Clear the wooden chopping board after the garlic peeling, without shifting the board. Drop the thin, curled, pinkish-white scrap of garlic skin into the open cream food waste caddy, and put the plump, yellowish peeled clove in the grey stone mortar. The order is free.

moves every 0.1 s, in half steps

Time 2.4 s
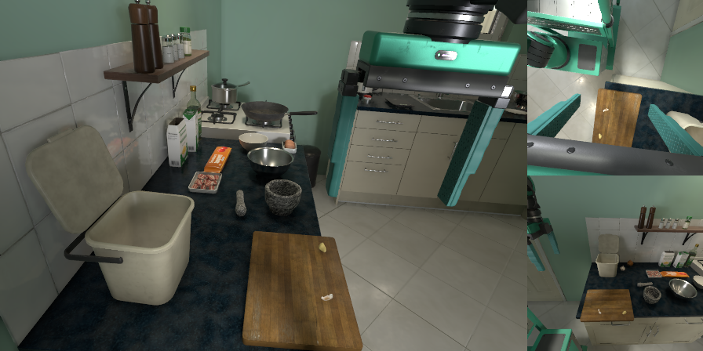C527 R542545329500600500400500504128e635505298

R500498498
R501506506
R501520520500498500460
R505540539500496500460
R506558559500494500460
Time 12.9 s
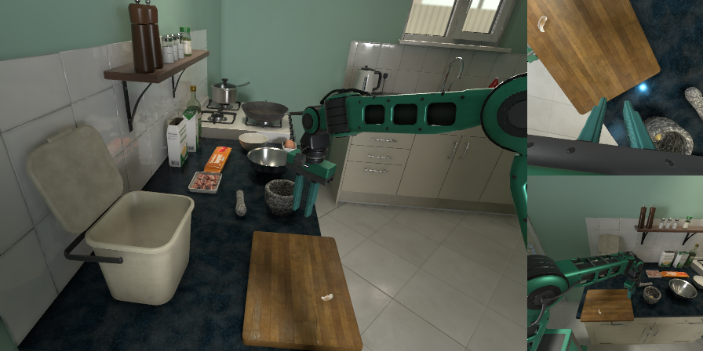C527 R539625433498600504426496567032e600520350

R525518388496530498500
R523520386496530498500
R522522390496528499500
R524524390496526499500
R525528388496524499500
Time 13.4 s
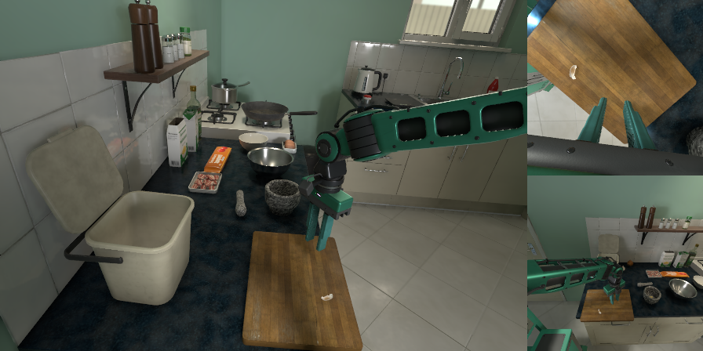C527 R545630407499600502444498583032e610512335

R522532392496520498500
R521534400498514498500
R517536414498508500500
R512532439
R507526465
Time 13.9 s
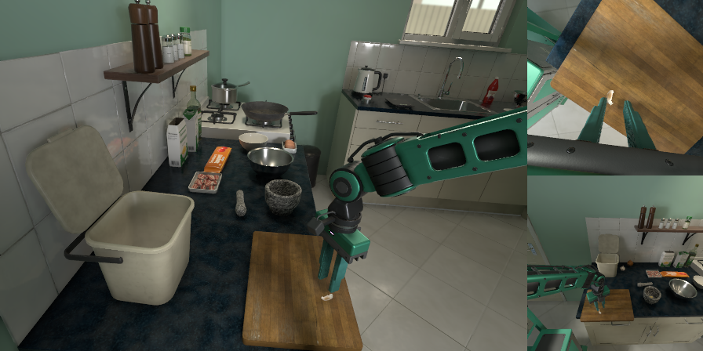C527 R550640382500600501456499590032e615509325

R504514484
R501504494
hold
hold
R502514498500500500497
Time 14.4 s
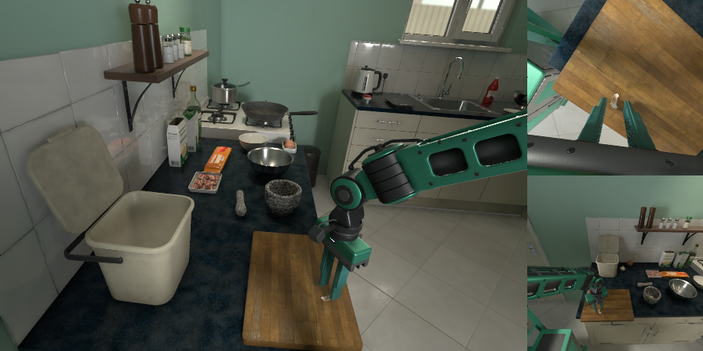C527 R551643379500600500456500590032e614509325

R502532498500500500496
R502536496
R501526496
R500514498502500500497
hold
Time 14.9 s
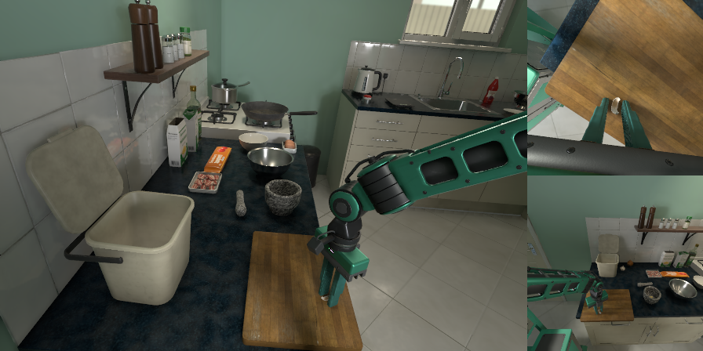C527 R551650379500600501456500590025e612510329

R500502498500502500497
hold
R500502498500500500497
hold
R500502498500500500497
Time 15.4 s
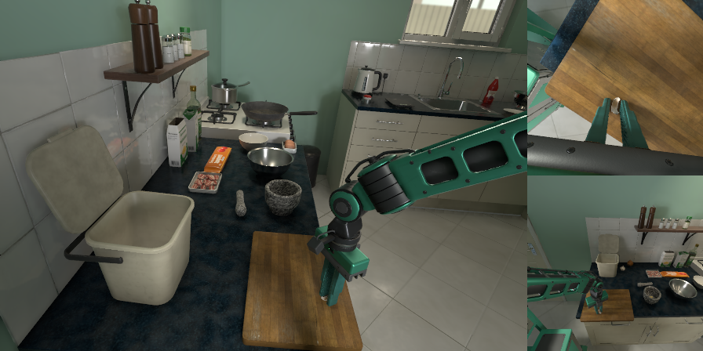C527 R551650379500600500456500590016e612510329

hold
R500502498500500498497
hold
R500502498500500500497
hold
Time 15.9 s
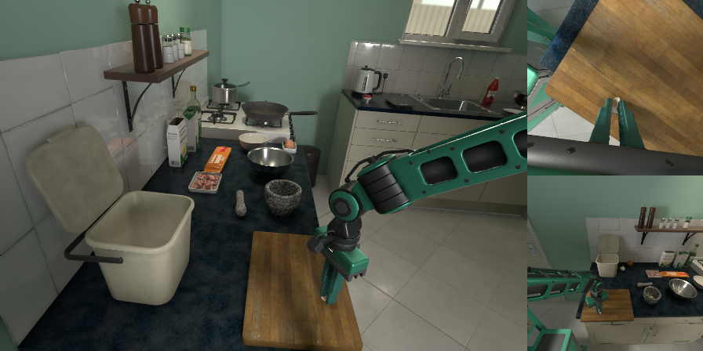C527 R551650379500600500456500590013e612510329

hold
R496484499500500500496
R488462500500500500509
R463440503502500500500
R439430506502500502500
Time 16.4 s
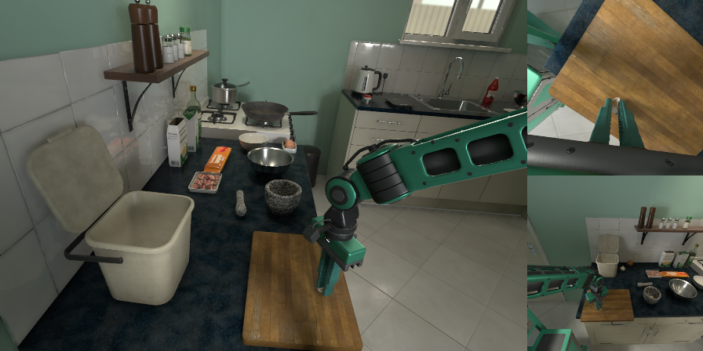C527 R546641380500600501456499590012e613509327

R420426510502500502500
R414430509501500504500
R408434510503500504500
R408438512503500504500
R406440512501500504500
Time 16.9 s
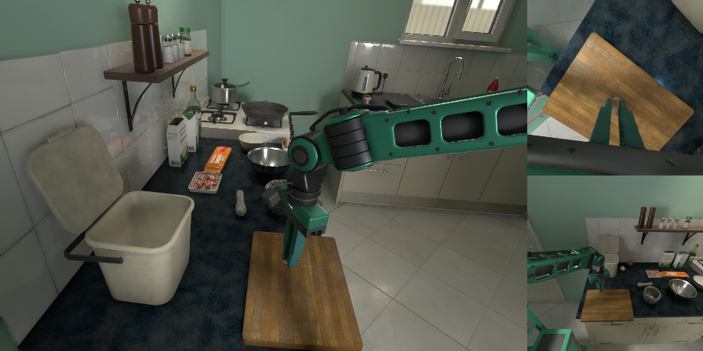C527 R523624384497600502457496590013e607511330

R406442512501500504500
R402442511503500504500
R402446511503500504500
R402448511503500504500
R401450513503500504500
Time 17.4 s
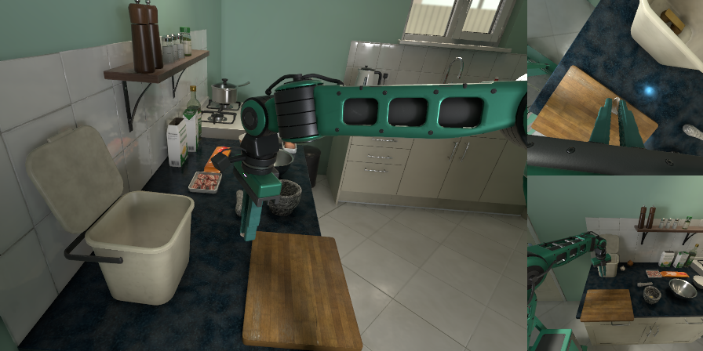C527 R500610387493600504457494590013e592517336

R402452511503500504500
R397454513503500504500
R394458512503500504500
R393464514503500504500
R391474516
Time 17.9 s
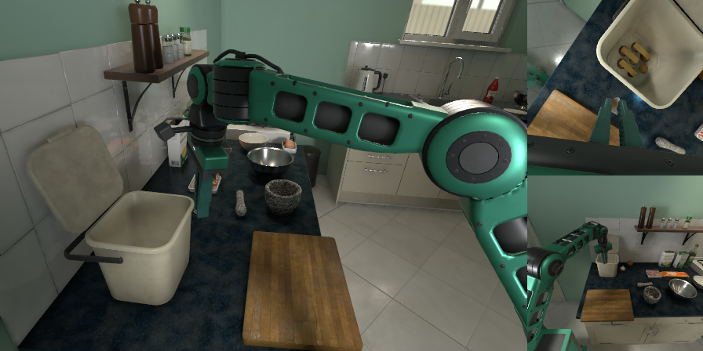C527 R470598391489599506457490590013e568530335

R391486516501500504500e389608532
R395514515e396622543
R407540514502500502500e409630551
R434570510e440600543
R467576506
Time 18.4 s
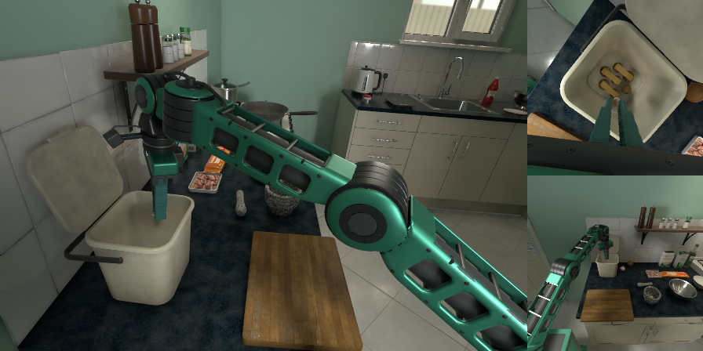C527 R449605394489599506457489590013e543557340

R486564502
R496544499
R500520498
hold
hold
hold
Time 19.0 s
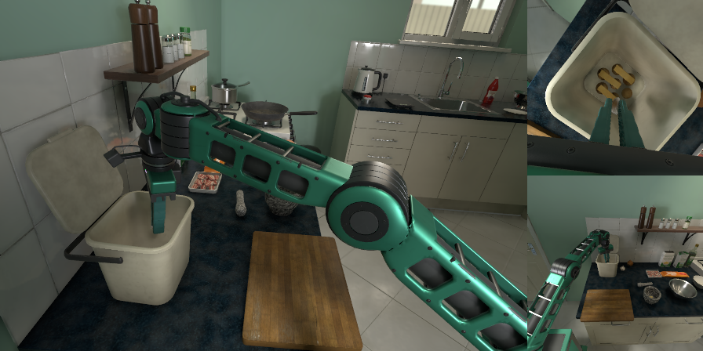C527 R447615395488599506457489590013e543557340

hold
hold
R502500498
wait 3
R502500496500500500525
hold
hold
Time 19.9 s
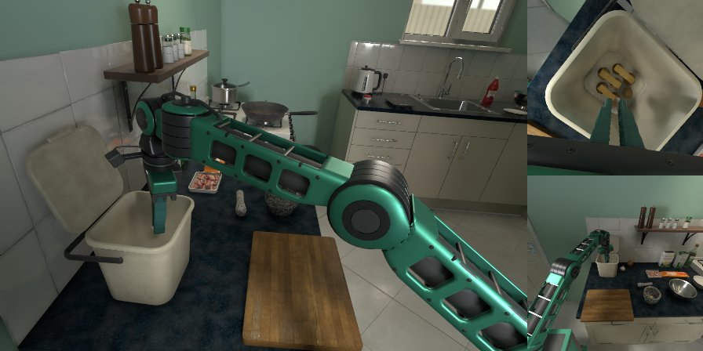C527 R447615395488599506457489590013e544556340

hold
R500498498
hold
R501490496
R505474495
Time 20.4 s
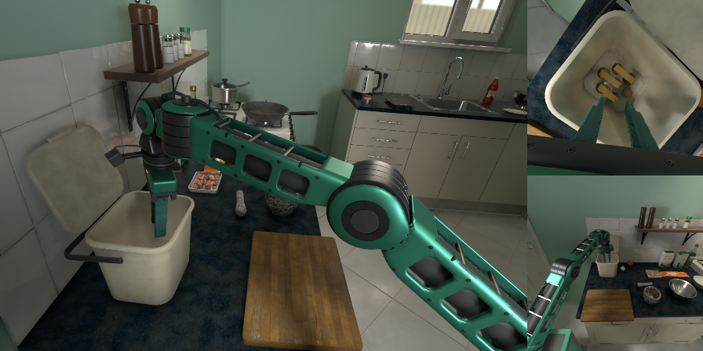C527 R447615395488599506457489590038e544557340

R509450493500500500532
R513424490
R518416488
R522420487
R520436486
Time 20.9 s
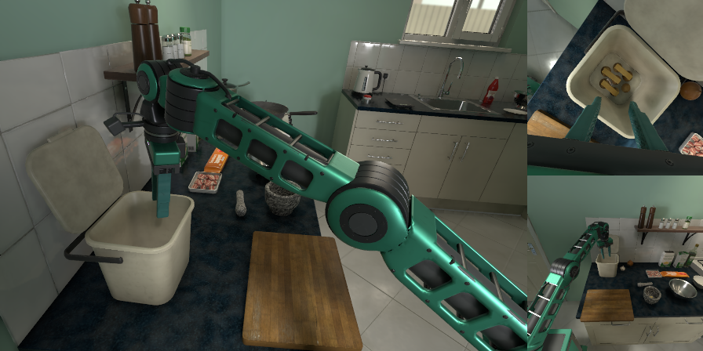C527 R450597393488599506457489590067e543556340

R516452488
R509476493
R507490495
hold
hold
